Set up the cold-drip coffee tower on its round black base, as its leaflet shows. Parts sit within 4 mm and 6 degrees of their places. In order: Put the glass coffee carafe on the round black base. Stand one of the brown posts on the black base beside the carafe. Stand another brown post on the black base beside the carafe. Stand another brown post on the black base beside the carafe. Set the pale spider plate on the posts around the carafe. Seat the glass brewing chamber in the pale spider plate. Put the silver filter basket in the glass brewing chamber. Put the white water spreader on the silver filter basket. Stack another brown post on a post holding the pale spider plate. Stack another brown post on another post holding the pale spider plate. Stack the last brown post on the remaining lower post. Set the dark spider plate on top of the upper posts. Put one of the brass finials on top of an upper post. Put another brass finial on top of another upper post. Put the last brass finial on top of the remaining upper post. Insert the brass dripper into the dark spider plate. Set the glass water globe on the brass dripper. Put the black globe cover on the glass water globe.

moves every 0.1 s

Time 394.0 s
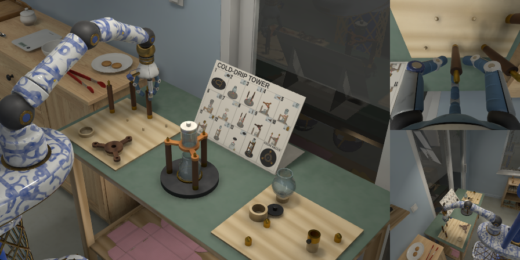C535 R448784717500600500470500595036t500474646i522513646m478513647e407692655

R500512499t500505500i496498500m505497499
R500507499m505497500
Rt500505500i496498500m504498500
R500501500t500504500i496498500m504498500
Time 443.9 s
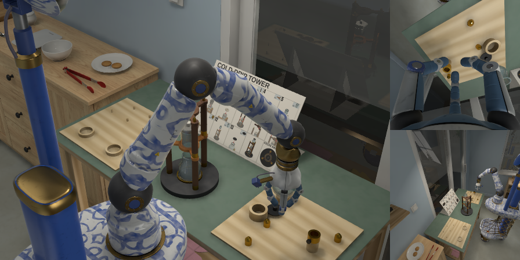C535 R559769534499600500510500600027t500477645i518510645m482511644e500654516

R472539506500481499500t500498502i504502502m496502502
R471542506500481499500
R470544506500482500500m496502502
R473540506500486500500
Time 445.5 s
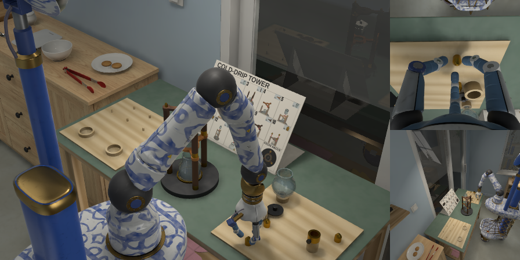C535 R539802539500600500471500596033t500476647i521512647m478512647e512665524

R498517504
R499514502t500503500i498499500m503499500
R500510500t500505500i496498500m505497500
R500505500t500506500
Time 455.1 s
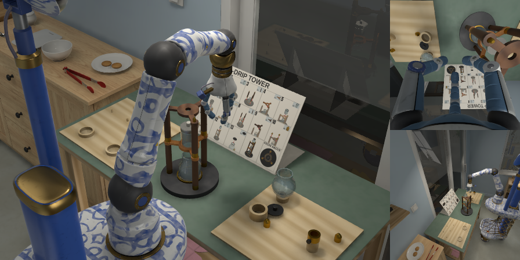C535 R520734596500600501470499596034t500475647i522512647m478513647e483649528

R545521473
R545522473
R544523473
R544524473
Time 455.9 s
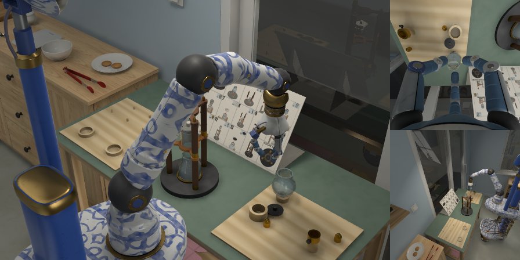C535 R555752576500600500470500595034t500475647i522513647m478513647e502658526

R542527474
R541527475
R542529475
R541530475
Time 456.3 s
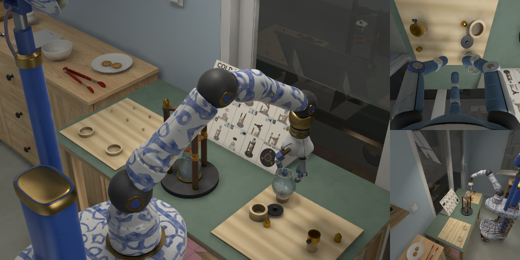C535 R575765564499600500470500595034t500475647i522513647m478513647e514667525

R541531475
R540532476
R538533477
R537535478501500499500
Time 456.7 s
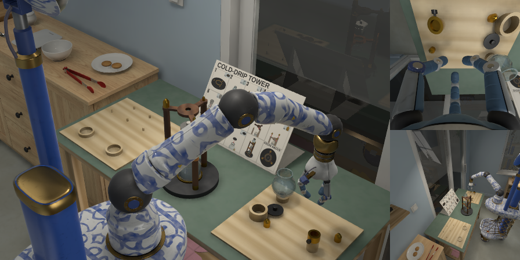C535 R590777555499600500470500595034t500475647i522513647m478513647e527681523

R537537478
R532536481
R524534486
R516528491
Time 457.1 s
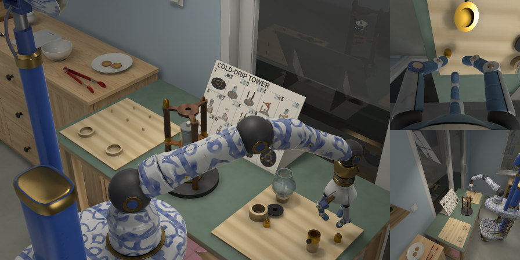C535 R604792546499600500470499595034t500475647i522513647m478513647e536698520

R508520496
R503511499
hold
hold
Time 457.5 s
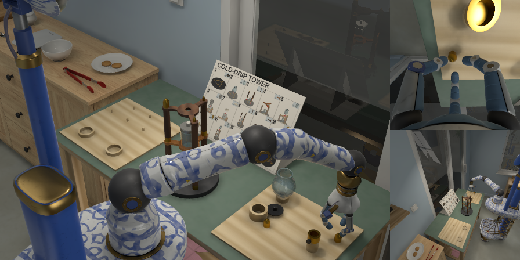C535 R608799545500600500470499595034t500475647i522513647m478513647e538703520

hold
hold
R501507498
R502514496
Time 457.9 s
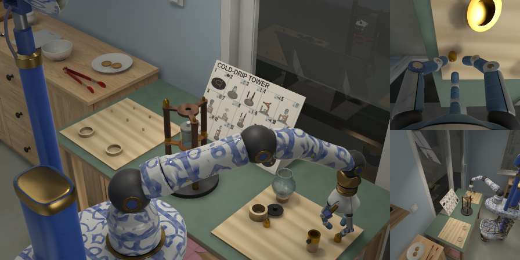C535 R608800544500600500470500595034t500475647i522513647m478513647e538704520

R502518496
R501517498t500503500i497498500m503499500
R501514499t500505500i495497500m504497500
R500509500t500505500m504497500
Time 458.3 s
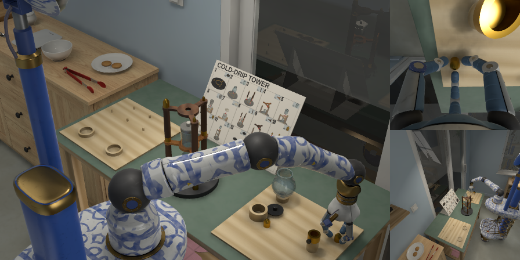C535 R608807543500600500470500595029t500478647i519511647m480512647e540709520

R500504500t500505500i495497500m504497500
Rt500505500i495497500m505498500
Rt500505500i495497500m505498500
Rt500503500i497498500m501500500
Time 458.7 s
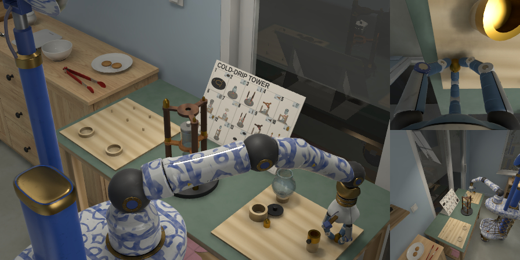C535 R608809543500600500470500595019t500483647i515509647m484509647e540710520

Rt500505497i493496496m506496496
Rt500509495i487493492m513492493
Rt500513493i483490489m517490490
Rt500512494
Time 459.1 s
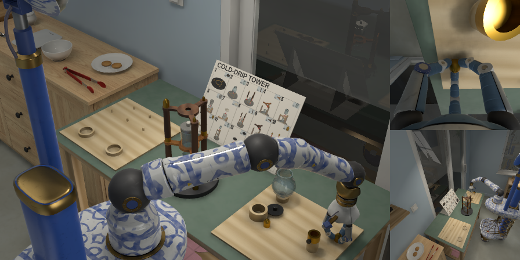C535 R608809543500600500470500595016t500484646i513508646m485508646e540710520

R499498500i485491491
R498493502m516492491
R494486505
R485476514
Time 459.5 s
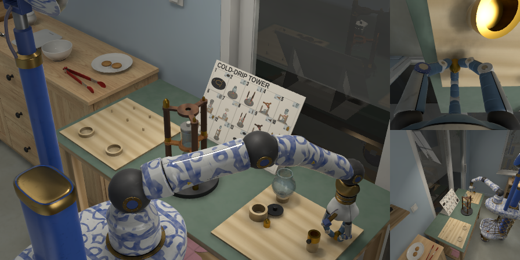C535 R608807544500600500470500595016t500485646i513508646m485508646e539707520

R475469522
R468465528
R465465531
R464466532
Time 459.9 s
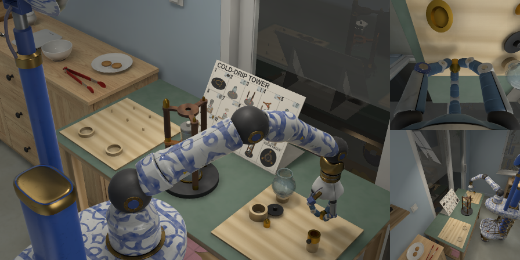C535 R595792555501600501470500595016t500485646i513508646m485508646e531689524

R464467533
R463467534
R462468534
R463469534
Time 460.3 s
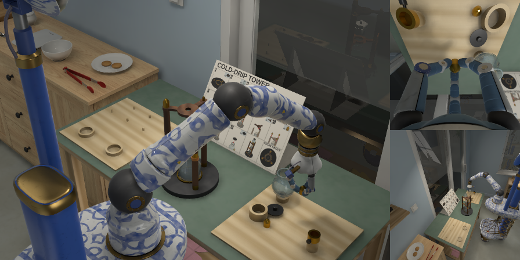C535 R580779568501600501470500595016t500485646i513508646m485508646e521676529

R463469534499501502500
R463469534
R463470533500500501500
R462471534
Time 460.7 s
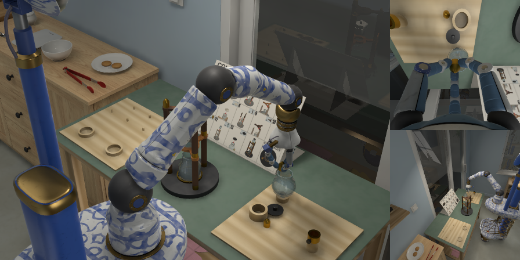C535 R564766582500600500471500596016t500485646i513508646m485508646e510667534

R462471534
R463471534
R463471534
R462472534
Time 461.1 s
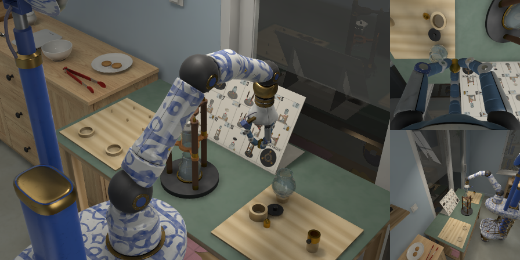C535 R549754596500600501471500596016t500485646i513508646m485508646e501662537

R461472534
R462473534
R462472535
R462473535499500501500
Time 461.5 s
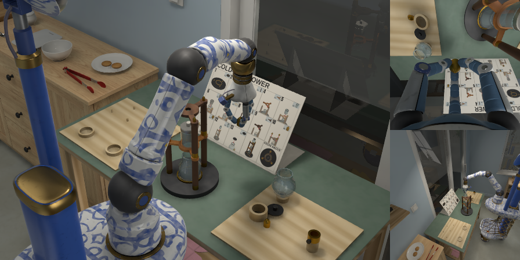C535 R532743610500600501471499596016t500485646i513508646m485508646e493660542

R461474535m516493491
R461476536
R462477534
R465481531
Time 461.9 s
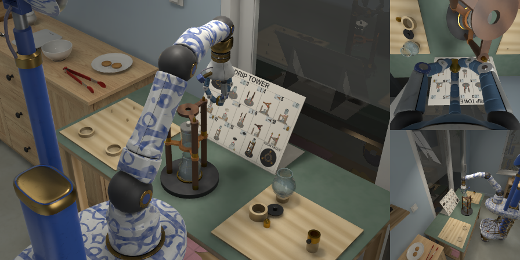C535 R516732625500600500471500596016t500485646i513507646m486508646e488662550

R470486527
R478494519
R487500512
R495502505
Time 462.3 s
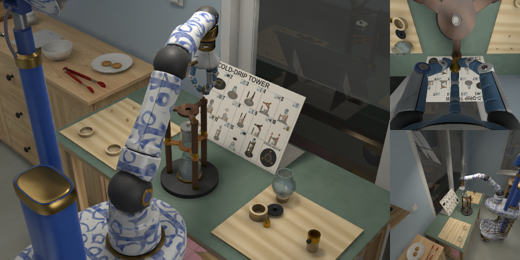C535 R506729633500600500471500596016t500485646i513507646m486508646e484666556

hold
hold
hold
hold
R499501499
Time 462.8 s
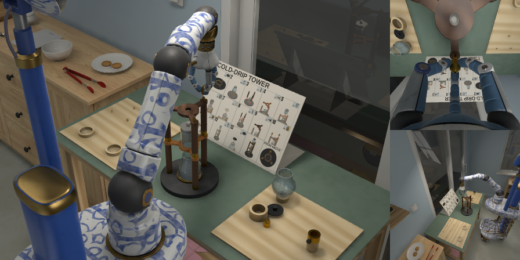C535 R506729634500600500471500596016t500485646i513507646m486508646e484666556

R498502498
R498504498
R499505498
R499505499
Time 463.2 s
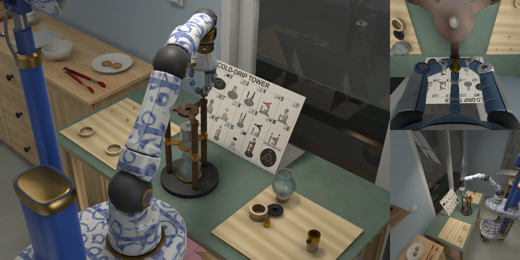C535 R505731633500600500471500596016t500485646i513507646m486508646e484665555

R499504499
R500504499
R500504500
R500505500
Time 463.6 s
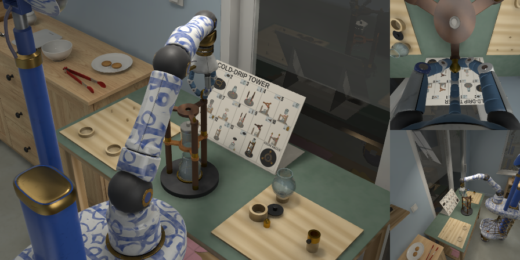C535 R505733633500600500471500596016t500485646i513507646m486508646e484665555

R500505500
R500504499
R500504499
R500504500
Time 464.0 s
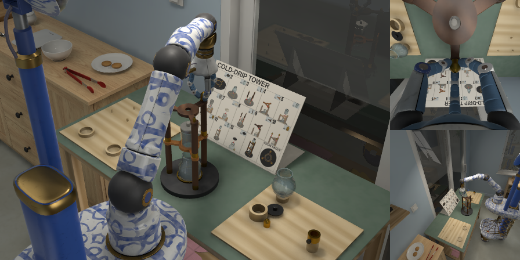C535 R505735633500600500471500596016t500485646i513507646m486508646e484665555

R500504500
R500504500
hold
R500499500
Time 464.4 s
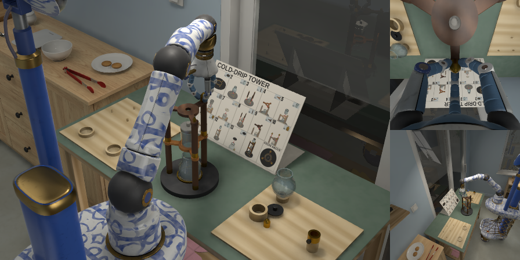C535 R505736633500600500471500596015t500485646i514508646m486508646e484665555

hold
R500500500
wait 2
Ri483492490m515493492
Rt500508496i488494494m510495495
Rt500502499i496498499m503498499
Rt500499500i501500500m499500500
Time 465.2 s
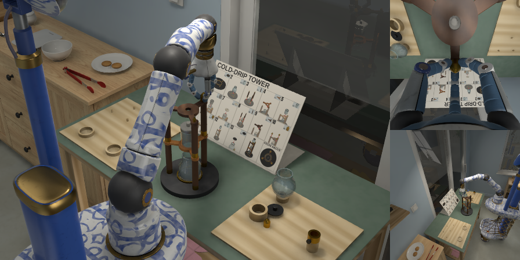C535 R505736633500600500471500596016t500485646i514508646m486508646e484665555

Rt500499500i501500500m499500500
Rt500498500i501501500m499501500
Rt500498500i502501500m499501500
Ri501501499
hold
R500498500t500497500i503502500m498502500
R500492500t500495500i505503500m496502500
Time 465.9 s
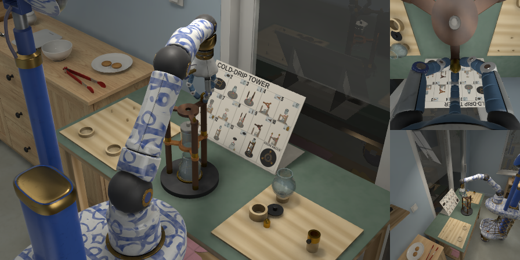C535 R505736633500600500471500596023t500481646i517510646m483510646e484665555

R500484499t500496500i503502500m497502500
R502477496t500497500i503502500m497502500
R506477491
R513489481500499500500
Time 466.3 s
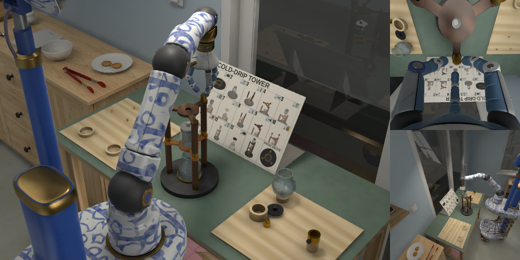C535 R506728631500600500471500596032t500476646i521512646m479512646e484664553

R520503470
R525516463500498499500
R526525460500498499500t500499500
R525530461500498500500
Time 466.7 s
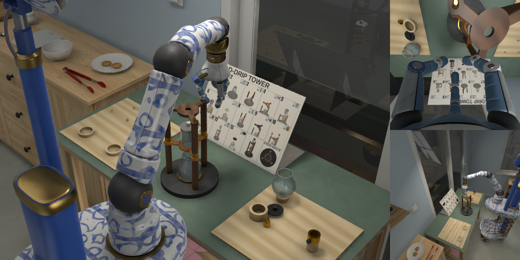C535 R516734617501600501469499595034t500476646i522512646m479513646e486657543

R525532462500498500500
R525534462500497500500
R525534462499497500500
R524536463499497500500
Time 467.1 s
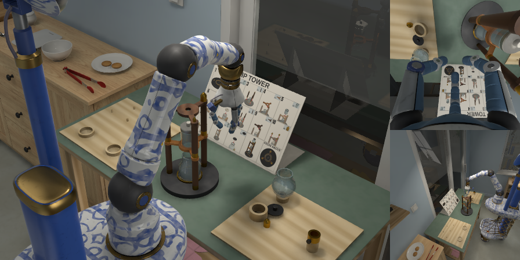C535 R526748602500600501465499594034t500475646i522512646m479513646e489655536

R524537464500497499500
R523537464500497499500
R523536464500497500500
R523537465500498500500
